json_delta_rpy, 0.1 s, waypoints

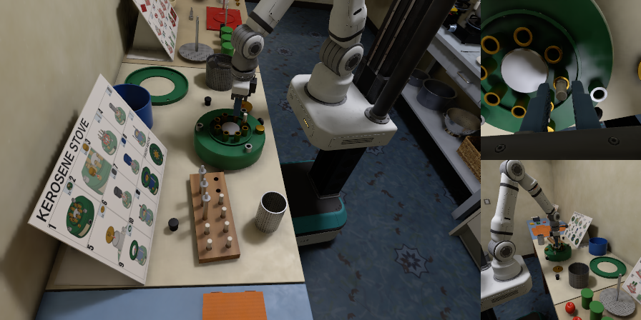R 437 115 120, 0 0 -100, -30 -95 0, 22. Base. Camera 683 846 722, -25 -63 -73, -96 23 13

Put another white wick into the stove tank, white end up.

{"arm": {"position": {"x": 1.4, "y": 4.9, "z": 25.8}, "rotation": {"roll": 0.2, "pitch": 0.3, "yaw": -0.5}, "grip": 0.24}}
